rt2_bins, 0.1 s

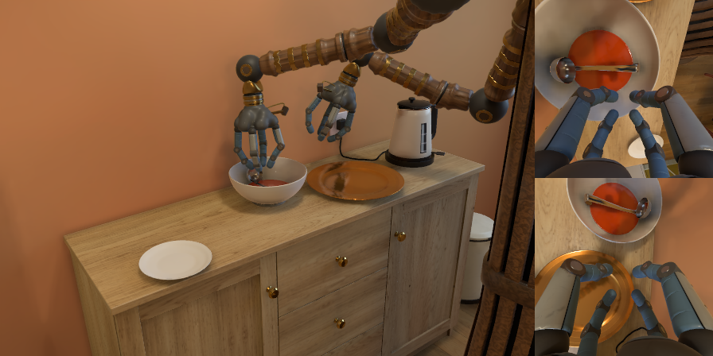R 686 -136 980, 26 35 -90, 68 -72 -9, 55, tips 0 -41 179, 34 0 179, 0 34 179, -34 0 179. L 687 139 951, -15 4 -99, -79 -60 10, 36, tips 0 28 178, 27 0 179, 0 -28 179, -28 0 179. Camera -401 1090 1526, 68 -61 -40, -68 -73 -3

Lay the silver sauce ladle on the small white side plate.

0 128 128 128 128 128 128 191 128 128 127 124 128 127 128 124 127 132 128 127 129 123 124 128 129 128 208 128 128 128 128 128 128 128 128 128 128 128 128
